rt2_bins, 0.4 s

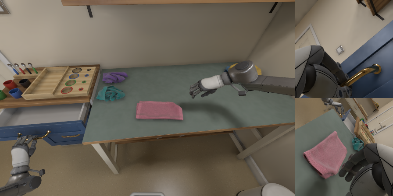R 628 -285 901, 29 15 -95, -7 99 13, 42, tips 14 21 134, 25 80 135, 7 80 135, -11 80 131. L 457 646 727, 92 24 -32, -31 -8 -95, 0, tips 18 -45 133, 23 -54 133, 5 -53 133, -11 -61 131. Base. Head 0 46. Camera 136 2 1392, 69 0 -72, 0 -100 0

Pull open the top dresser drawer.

0 128 128 128 128 128 128 152 128 128 128 128 128 128 128 128 128 128 128 128 120 128 128 126 128 128 255 128 128 128 128 128 128 128 128 128 128 128 128 128 128 128 128 128
